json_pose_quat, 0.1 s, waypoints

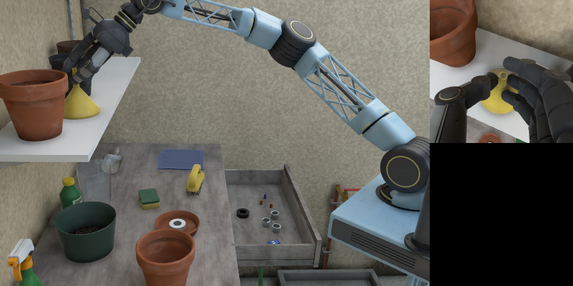R 774 595 696, 30 64 -70, 91 -42 0, 11, tips 0 -17 176, 30 11 176, 0 18 179, -30 11 177. Camera -246 1177 993, 61 -68 -40, -74 -68 2
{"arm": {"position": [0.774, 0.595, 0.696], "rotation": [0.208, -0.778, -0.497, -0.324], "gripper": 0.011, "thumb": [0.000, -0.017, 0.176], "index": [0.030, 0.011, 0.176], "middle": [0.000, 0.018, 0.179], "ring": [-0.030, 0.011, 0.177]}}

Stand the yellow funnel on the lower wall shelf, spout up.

{"arm": {"position": [0.774, 0.595, 0.695], "rotation": [0.205, -0.779, -0.497, -0.322], "gripper": 0.000, "thumb": [0.000, -0.016, 0.175], "middle": [0.000, 0.016, 0.178], "ring": [-0.030, 0.012, 0.177]}}
